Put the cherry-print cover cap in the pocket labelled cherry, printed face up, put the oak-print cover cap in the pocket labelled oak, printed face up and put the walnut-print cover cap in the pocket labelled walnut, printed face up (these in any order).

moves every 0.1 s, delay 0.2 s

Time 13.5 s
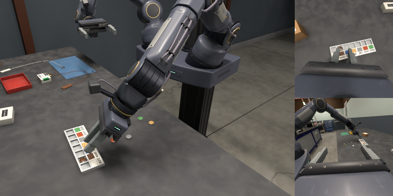C531 R457569487549507413413500451110e452496568 L467605365437577487480500598033e538521429

L538497536500505499500
L539499536500505500500
L539502537501505500500
L540504537501505500500
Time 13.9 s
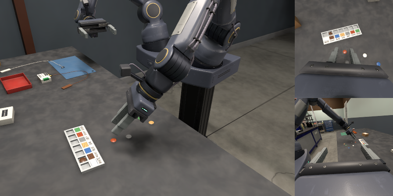C531 R457569487549507413413500451110e452496568 L485602382437577491488501599036e556504434

L536506535500505499500
L534508533500505499500
L526511526501504500500
L517513517501503500500
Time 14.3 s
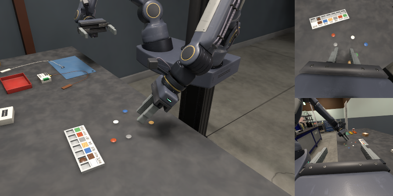C531 R457569486549507413413500451110e452496568 L499604396437577495494501600036e567499436

L508511509
L502508504
L501505501e495503497
L500502500
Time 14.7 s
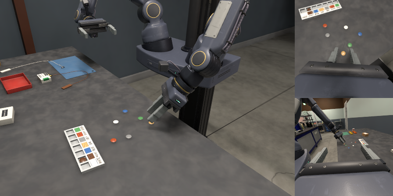C531 R457569486549507413413500451110e452496568 L505609402436577498497500600036e573499435

hold
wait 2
L501500501
L500502501
L499503500
